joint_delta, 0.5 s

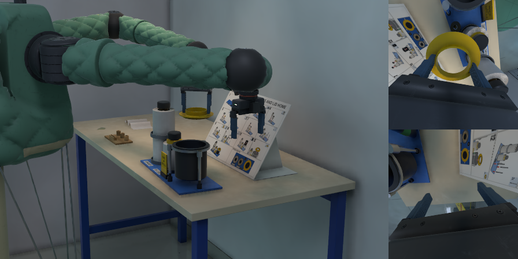R joints 93 65 -102 113 -93 81 -38, 702 -376 182, 0 0 -100, 100 -7 0, 110. L joints 96 15 -99 105 93 -81 -49, 655 -152 232, 0 1 -100, -66 75 0, 81. Torso joints 682. Base. Camera -720 -1828 697, 61 75 -24, 78 -63 0

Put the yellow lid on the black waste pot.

R500499500500500500501500 L495404509522495502618490 B500500500
